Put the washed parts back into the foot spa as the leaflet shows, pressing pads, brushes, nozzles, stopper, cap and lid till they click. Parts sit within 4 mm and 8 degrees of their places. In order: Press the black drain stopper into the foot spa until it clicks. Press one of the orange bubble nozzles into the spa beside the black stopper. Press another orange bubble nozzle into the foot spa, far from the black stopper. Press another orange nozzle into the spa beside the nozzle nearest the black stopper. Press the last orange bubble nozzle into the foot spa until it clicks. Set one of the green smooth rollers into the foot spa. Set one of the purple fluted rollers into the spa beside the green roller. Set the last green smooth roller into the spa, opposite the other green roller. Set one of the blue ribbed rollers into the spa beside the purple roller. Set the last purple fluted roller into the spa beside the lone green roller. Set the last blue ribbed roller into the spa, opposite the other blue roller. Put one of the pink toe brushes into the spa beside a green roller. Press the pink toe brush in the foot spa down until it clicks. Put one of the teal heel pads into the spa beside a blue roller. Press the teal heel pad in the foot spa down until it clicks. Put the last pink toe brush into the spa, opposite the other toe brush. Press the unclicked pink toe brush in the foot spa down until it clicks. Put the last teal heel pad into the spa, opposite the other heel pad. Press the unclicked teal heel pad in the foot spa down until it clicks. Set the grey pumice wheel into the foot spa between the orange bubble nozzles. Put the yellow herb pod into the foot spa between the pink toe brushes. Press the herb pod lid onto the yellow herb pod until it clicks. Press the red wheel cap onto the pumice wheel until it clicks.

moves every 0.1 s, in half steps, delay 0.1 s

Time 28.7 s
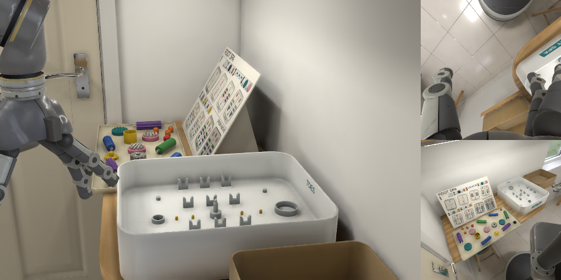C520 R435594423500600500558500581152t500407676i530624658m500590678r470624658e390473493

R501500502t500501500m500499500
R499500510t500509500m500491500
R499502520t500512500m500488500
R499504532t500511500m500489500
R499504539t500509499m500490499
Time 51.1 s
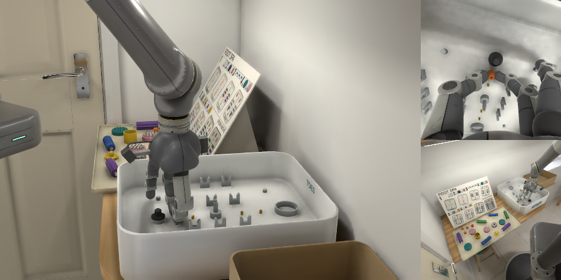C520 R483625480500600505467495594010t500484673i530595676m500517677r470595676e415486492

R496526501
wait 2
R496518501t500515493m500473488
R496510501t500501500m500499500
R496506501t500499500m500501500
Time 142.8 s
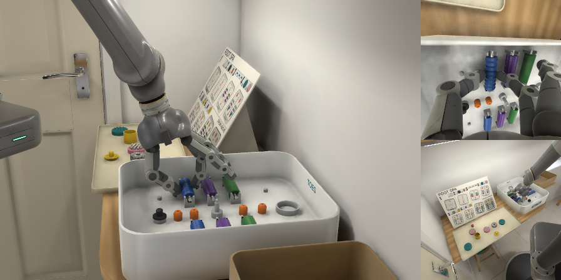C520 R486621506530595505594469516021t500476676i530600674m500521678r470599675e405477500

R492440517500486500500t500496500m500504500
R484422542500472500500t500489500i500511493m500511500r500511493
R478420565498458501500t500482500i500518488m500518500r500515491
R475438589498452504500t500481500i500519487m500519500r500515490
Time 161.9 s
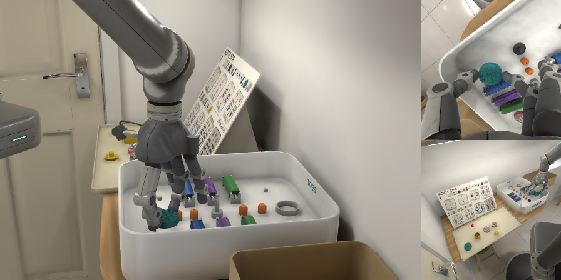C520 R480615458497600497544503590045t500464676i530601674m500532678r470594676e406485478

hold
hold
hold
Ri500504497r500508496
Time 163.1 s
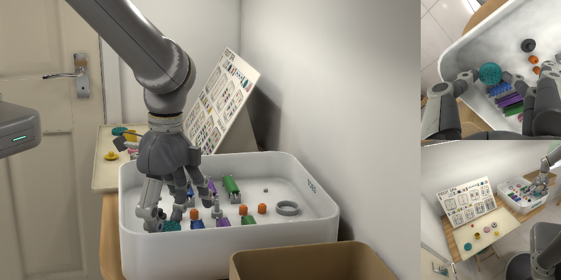C520 R480618456498600497543503590045t500464676i530608670m500532678r470610668e407486476

hold
R501510502
R501520502
R500524500
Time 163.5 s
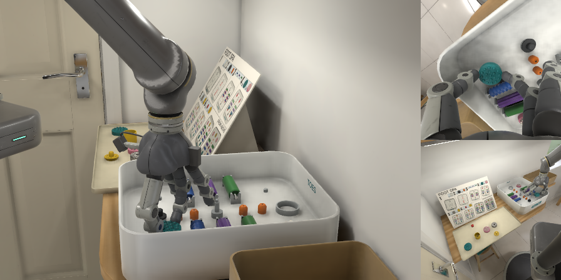C520 R481618456498600497543503590045t500464676i530609670m500532678r470614665e407487476

R500520500499500498500
R500514500
R500510500
hold
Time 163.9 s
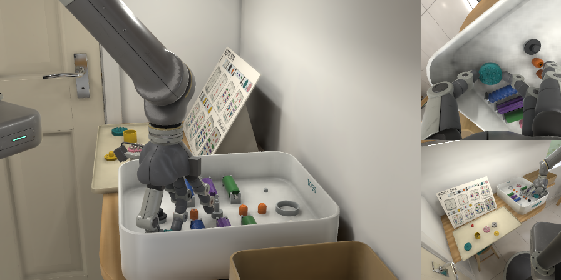C520 R481623456499600497543503590045t500464676i530609669m500532678r470614665e409488475

Ri500503498r500507495
hold
Ri500503498r500507495
Rt500509498m500487497
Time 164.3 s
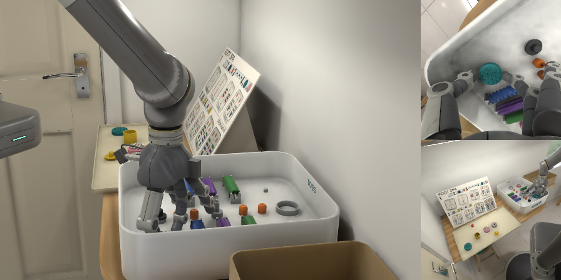C520 R481624456499600497543503590045t500464676i530612667m500532678r470619661e409489475

R500500500t500503499i500499500m500496499r500498501
Rt500499500i500499501m500501500
Rt500498500m500502500r500496503
Rt500497500m500503500
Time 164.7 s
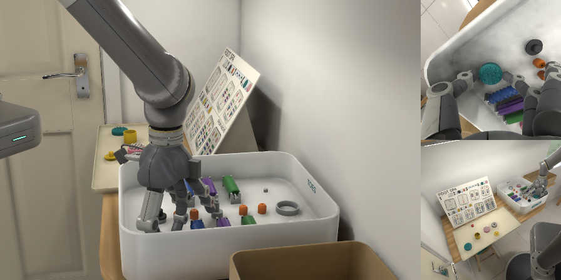C520 R481624456499600497543503590048t500462676i530612667m500534678r470619661e410489475

Rt500496500m500504500
Rt500496500i500505496m500505500r500503498
Ri500508493r500505496
Ri500508493
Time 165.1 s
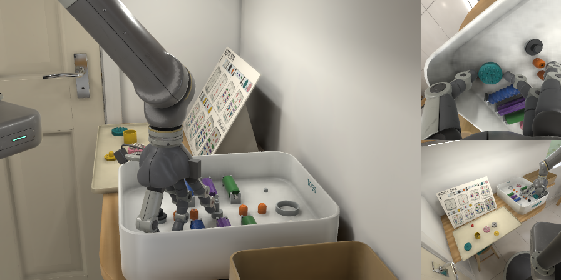C520 R481624456499600497543503590056t500459676i530614666m500538678r470620661e410489475

Ri500508493r500503497
R500498500i500506495
R500484500
R501470502503500501500
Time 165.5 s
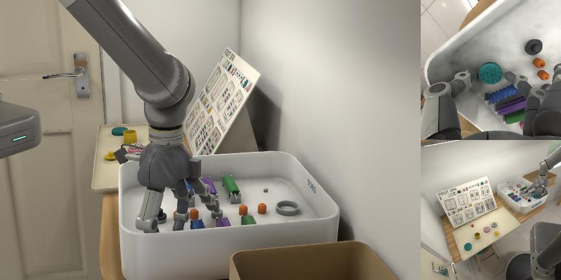C520 R481623456499600497543503590058t500458676i530623658m500540678r470624658e410489475

R507462514513500494500i500501499
R513466527526500488500
R514480532533500485500
R515496531533500485500
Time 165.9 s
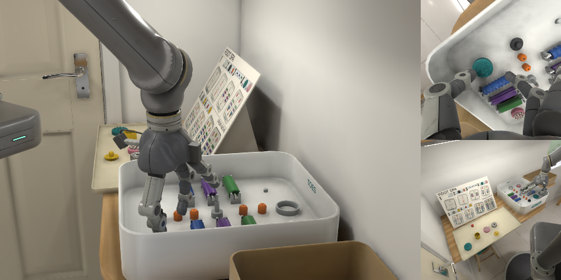C520 R483616460505599509543489590059t500458676i530624657m500540678r470624657e404486473

R511510519519500489500
R504518507507500496500
R501518504
R500516500
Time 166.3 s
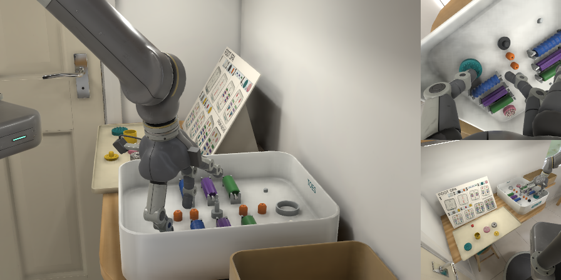C520 R485618464510597521542476588058t500458675i530625657m500540678r470624657e402489466

R500520500
R501524502t500498501
R501528502
R501532504t500495502
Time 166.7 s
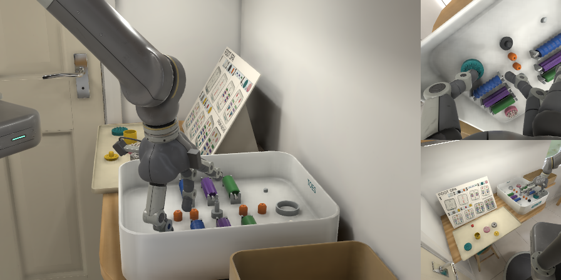C520 R484619463510598519542478588055t500462674i530625657m500540678r470624657e403489466

R502532506t500493503
Rt500492504
Rt500491504
Rt500490504
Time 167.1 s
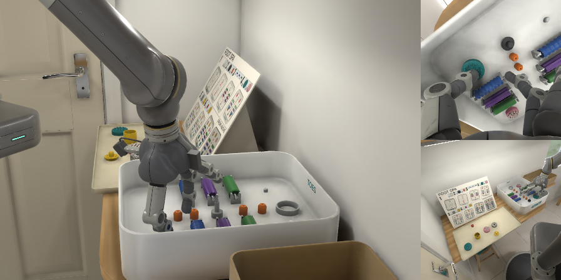C520 R484619463509598518543480588054t500462674i530625657m500540678r470624657e403489467

R502526506t500485504m500504500
R502512506t500482504m500505500
R500492507509500496500t500481503
R494474516508506497500t500483502
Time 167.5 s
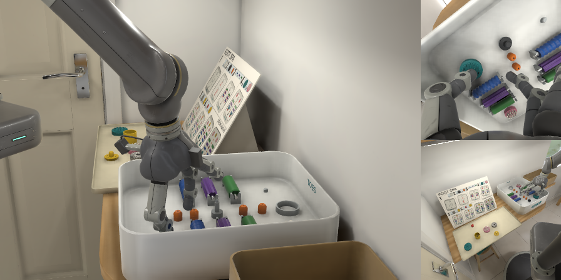C520 R485618465510598519542479588067t500453677i530625657m500544678r470624657e402489468

R487460535505512497500t500488501
R480458571503522498500t500503499
R474466599502534499500t500509498
R470470611498538501500
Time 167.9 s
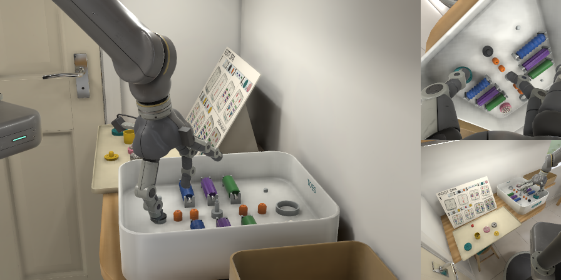C520 R481610476513597520554476581076t500445678i530625657m500544678r470624657e397482474

R468470615498538504500
R471472615496538505500
R470474614496538508500
R470478614495538511500t500501500
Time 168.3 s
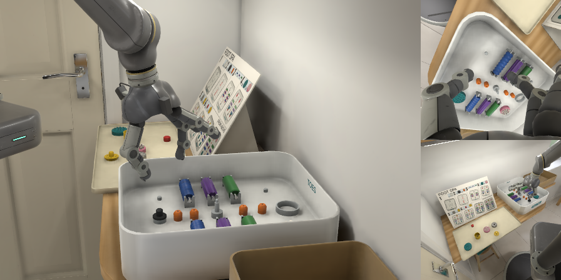C520 R475604501516598512576480562069t500452676i530625657m500545678r470624657e390472494

R471486615495538511500
R472496617495540511500
R469508616496540512500
R470518614498538511500
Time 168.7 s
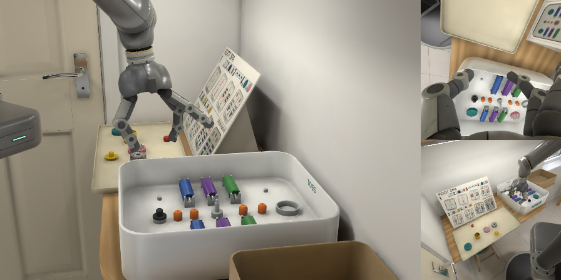C520 R468602527510599503593489536069t500452676i530625657m500545678r470624657e386469508

R470526611499538510500
R469532612499538510500
R469536612500538507500
R471536613502538506500
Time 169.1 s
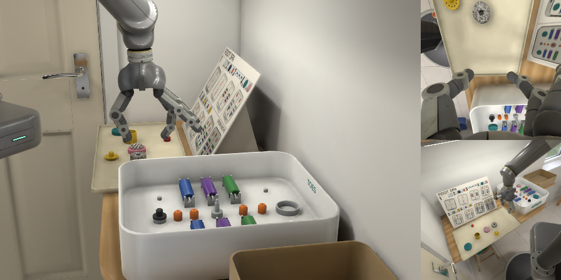C520 R460608552503600499600497508069t500452676i530625657m500545678r470624657e394472514

R470534611501538504500
R470530611501538502500
R468528610503536501500
R469528602502534499500
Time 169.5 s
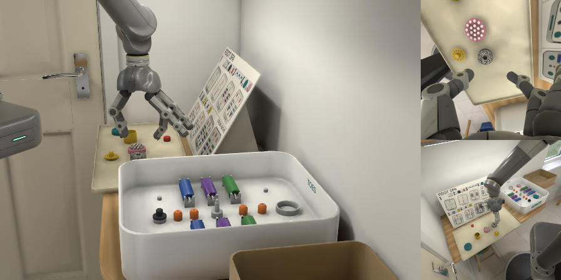C520 R454615577500600499598500478069t500452676i530625657m500545678r470624657e403477525

R476528590502532499500
R482528567502524499500
R487526542502514499500
R493514519502506499500
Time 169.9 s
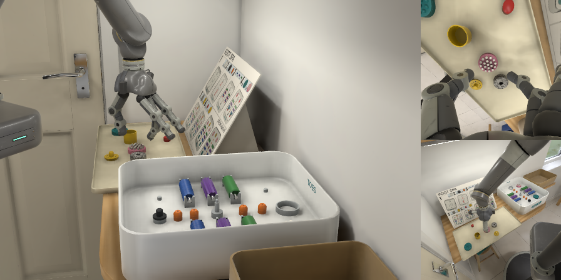C520 R449622595500600499591500458069t500452676i530625657m500545678r470624657e408482538

hold
hold
R500500500
R500504500t500504500m500496500
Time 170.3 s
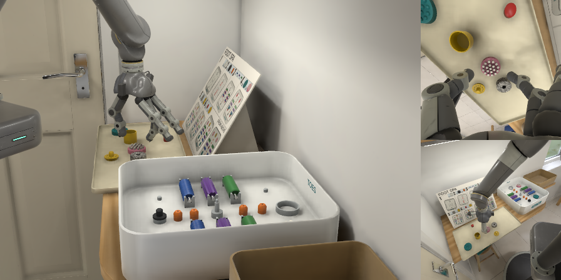C520 R448623596500600499590499457069t500452676i530625657m500545678r470624657e409483540

R500520500t500505500m500495500
R499536498t500505500
R500538500501500502500t500505500m500495500
R500530500t500505500m500495500
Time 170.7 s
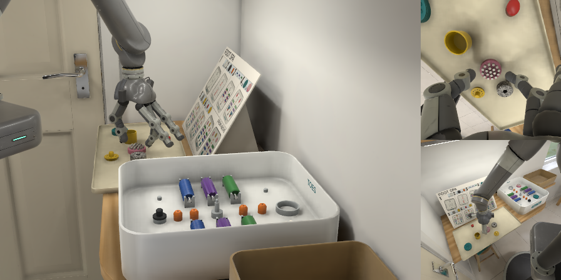C520 R448628596500600499590500457060t500457676i530625657m500540678r470624657e411485541

R501520497t500505500
R500514500t500505500m500495500
R500508500t500505500m500495500
Rt500505500
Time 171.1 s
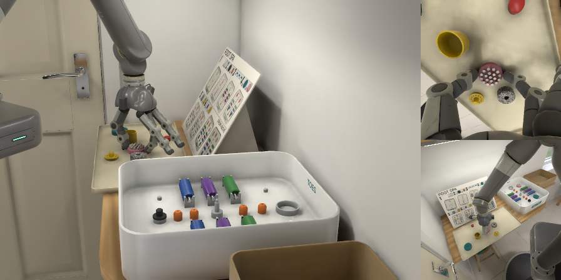C520 R448632596500600500590500457051t500461676i530625657m500535678r470624657e414487543

Rt500501500m500499500
Rt500505499i500498502m500493499r500498502
Rt500509498i500493506m500486497r500493506
Rt500512497m500482495
R499498498i500492506r500492506
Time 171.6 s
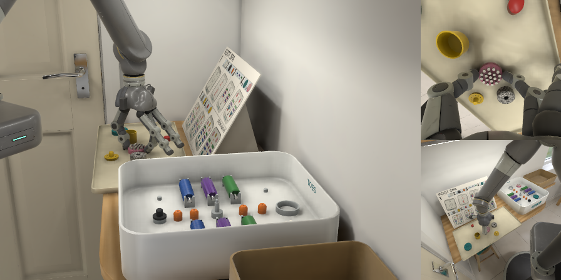C520 R448632596500600500590500457047t500463676i530621660m500533678r470621660e414487543

R501480497500502500500t500513497i500492506m500482495r500492506
R508460490502506499500i500492506r500492506
R524444465500518500500i500492505r500492505
R546438439500532500500i500492505r500492505
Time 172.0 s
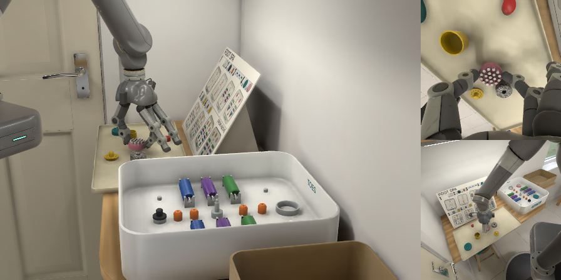C520 R450626594500600500589500454046t500464676i530612667m500533677r470612667e411485541

R558440421500540500500i500492505r500492505
R560446412501544502500i500492505r500492505
R558450411501546502500i500492505r500492505
R561454407501546502500
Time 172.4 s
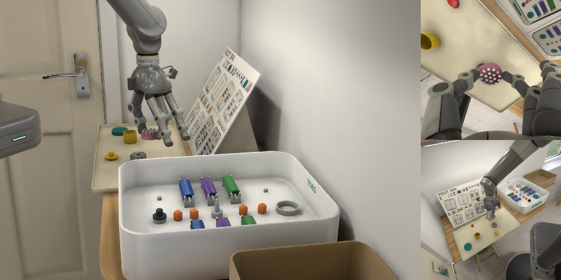C520 R462613577500600501570501428046t500464676i530602673m500533677r470602673e406479530

R561458407501544502500
R562462406502546503500
R561470404502546503500r500500499
R562476401501544502500
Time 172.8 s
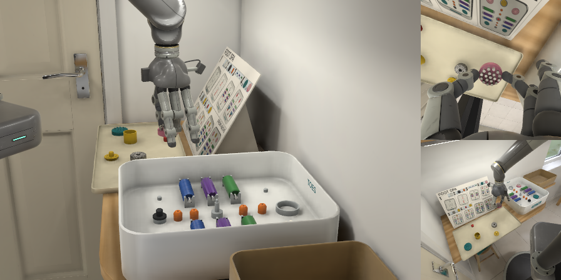C520 R476604556499600504540504408046t500464676i530598675m500533677r470598676e404476522

R561482400503544501500
R560490398503544501500r500497501
R562498399502542499500
R567504402502542499500e538524467
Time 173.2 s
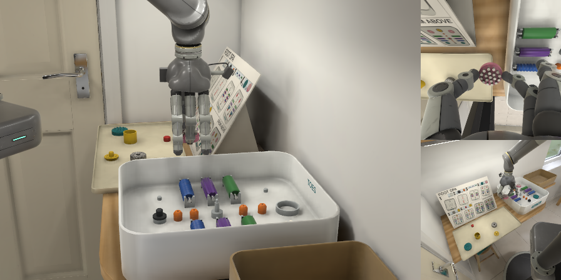C520 R490601533499600506506506400046t500464676i530598675m500533677r470597675e407478516

R576512411500542500500
R585522422500542500500
R596532446501540497500
R602538466499538498500
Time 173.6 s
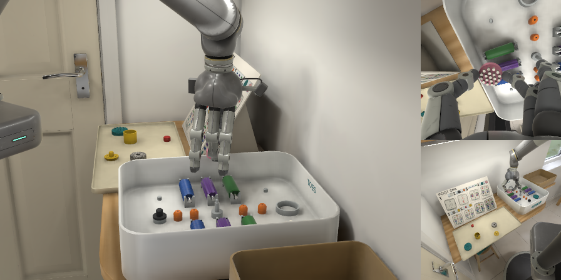C520 R508605515501600507473507404046t500464676i530598675m500533677r470595676e419486510

R599542487499534498500
R589546503499526498500
R563542508501518497500
R536536507499510496500
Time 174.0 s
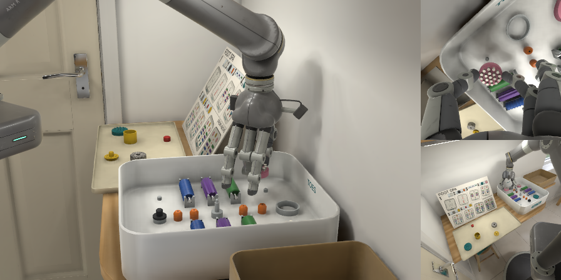C520 R528614512502600506452506413046t500464676i530598675m500533677r470595676e436502511

R516520506
hold
hold
hold
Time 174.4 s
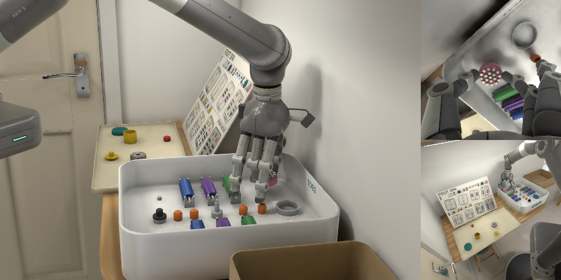C520 R532618513503600506449507414046t500464676i530598675m500533677r470595676e440507512

Ri500504497r500507497
Ri500508496r500508496
Rr500508496
Ri500507496r500508496
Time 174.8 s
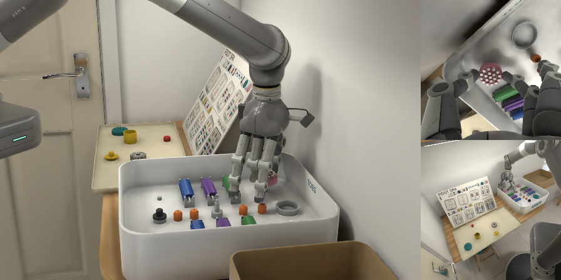C520 R532618513504600506449507414046t500464676i530604673m500533677r470601673e440507512

Ri500507495r500507496
Ri500506496r500507495
Ri500507495r500507495
Ri500507495r500507495
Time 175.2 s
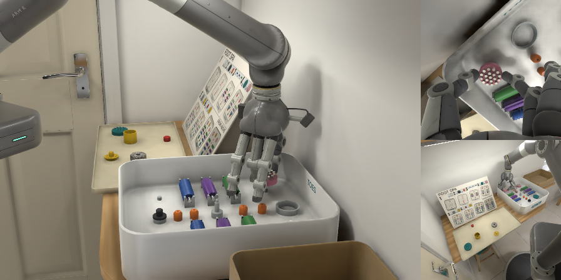C520 R532618513504600506449507414046t500464676i530611668m500533677r470609669e439507512

hold
hold
R502510499
R502520499
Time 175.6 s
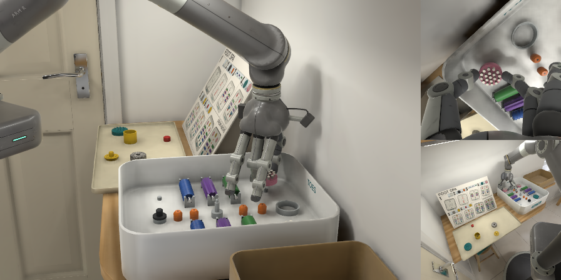C520 R532618513504600506449507414046t500464676i530617664m500533677r470614665e439507512

R502522499
R500516500
R500510500
R500508500
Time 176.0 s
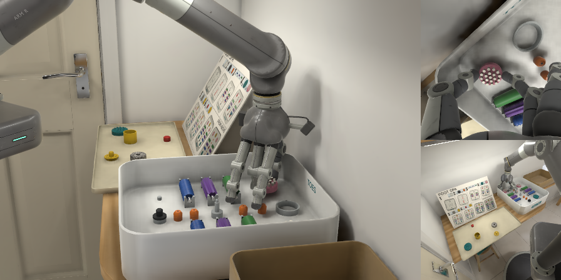C520 R532623513504600506449507414046t500464676i530617664m500533677r470614665e441509512

hold
hold
hold
Rt500506499i500502498m500491498r500503497
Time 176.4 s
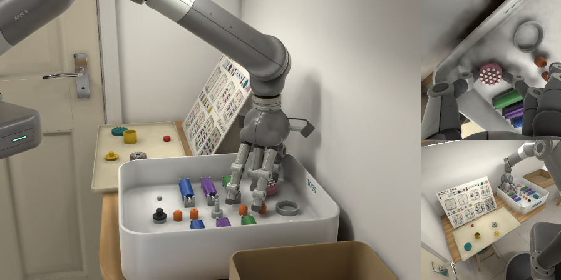C520 R532623513504600506449507414046t500464676i530617664m500533677r470614665e441509512

Rt500499500i500499500m500499500r500499500
Rt500498500i500499500m500501500r500499500
Rt500497500i500500501m500502500r500499501
Rt500496500m500503500
Rt500496500i500503499m500504500r500503499
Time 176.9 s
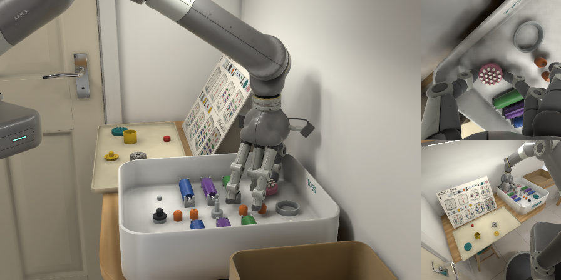C520 R532623513504600506449507414050t500462676i530617663m500535678r470614664e441509512

Ri500504497m500504500r500505497
Ri500505496r500507495
Ri500504496r500506495
Ri500504497m500501500r500505496
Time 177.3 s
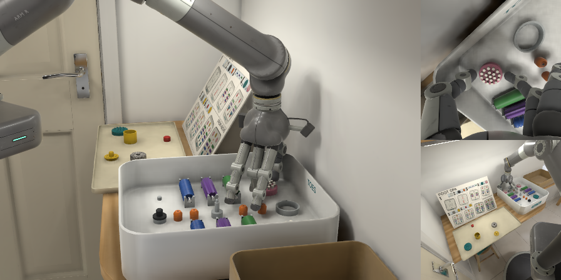C520 R532623513504600506449507414057t500458676i530621660m500539678r470620661e441509512

R499492498i500503497
R499476498
R497464495495500503500
R491460487485500510500
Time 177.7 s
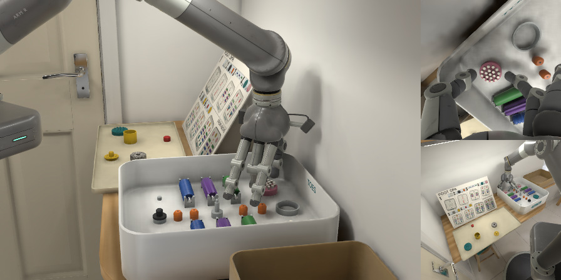C520 R532620512504600506449507414058t500458676i530624658m500539678r470624657e440508512

R488470482478500514500
R487486480477500515500r500500499
R486498478476500514500
R488502479476500514500r500501499
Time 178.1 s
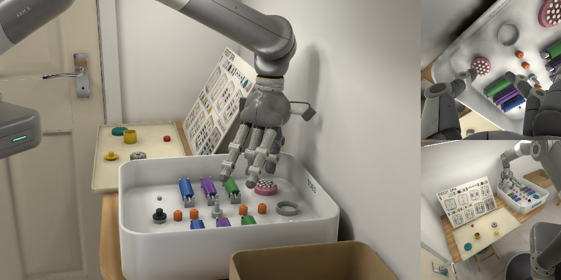C520 R529615508494599490449488415058t500458676i530624657m500540678r470623658e441509517

R490506485482500512500
R496514493
R498518497
R499518498
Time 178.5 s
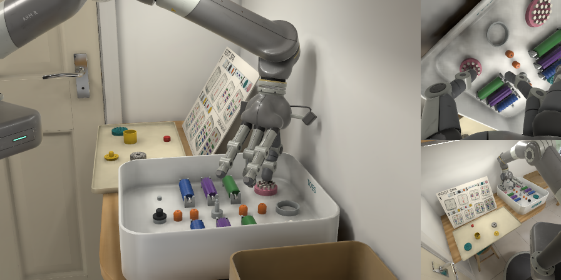C520 R527617505488597480451476416058t500458676i530625657m500540678r470625656e443514522

R500518500
R499524498498500501500
R498530497t500497501
R497534495t500495501
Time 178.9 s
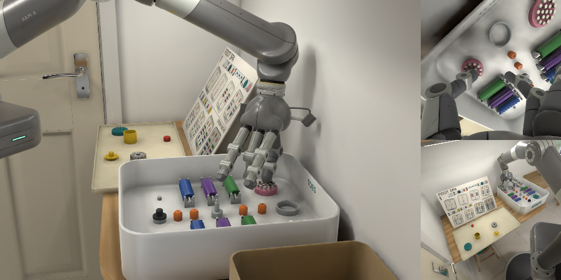C520 R528617506489598481451478416054t500462674i530625657m500540678r470625657e444514522

R497536495t500493502
Rt500491503
Rt500489504
Rt500488504
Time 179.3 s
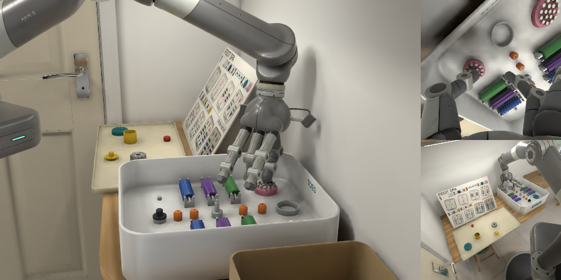C520 R528618506490598482450480416052t500464673i530625657m500540678r470625657e444514521

Rt500486505
R493534493t500485505
R491536494t500485504
R492540496t500484504
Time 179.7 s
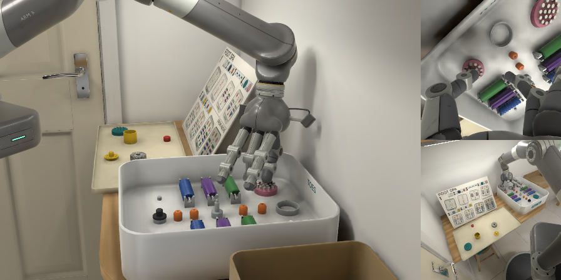C520 R528618506491598482450480416054t500462675i530625657m500540678r470625657e443513521

R492544496t500484504
R492546496t500483504
Rt500482504
Rt500482504
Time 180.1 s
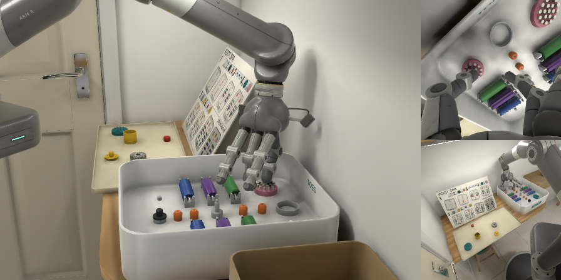C520 R527618505491598483450481415055t500462675i530625657m500540678r470625657e443513521

Rt500481503
Rt500481503
R493532497t500475502m500505500
R494506499t500473502
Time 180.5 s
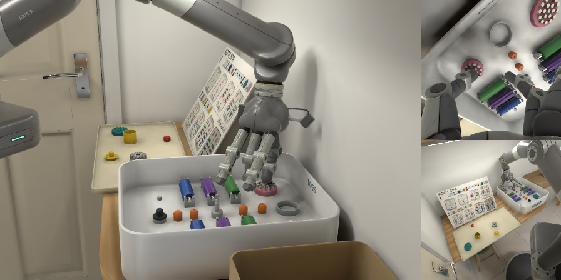C520 R527618505491598484450481415056t500460675i530625657m500540678r470625657e443512520

R484482501490496507500
R470462505492488506500t500479500
R445450503495478503500t500498499
R420454505498466501500t500513499e428410497
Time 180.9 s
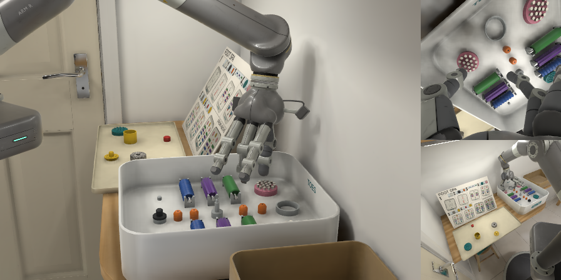C520 R522612505489597479456477413085t500436677i530625657m500544678r470625657e440508522

R405460513498460501500t500516499
R400458533500458500500t500513499
R402458555503456501500
R411462579506458501500
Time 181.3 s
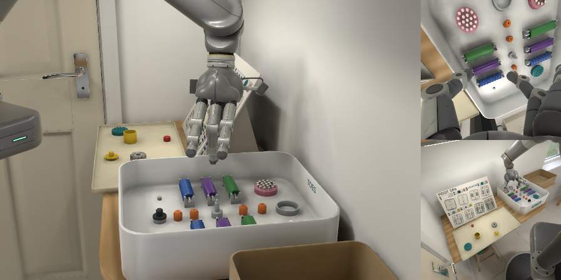C520 R499601512498597478489478403070t500451676i530625657m500544678r470625657e415483522

R424472596507462503500t500502500
R434486606507464503500
R439502610509466503500
R439514610509468503500
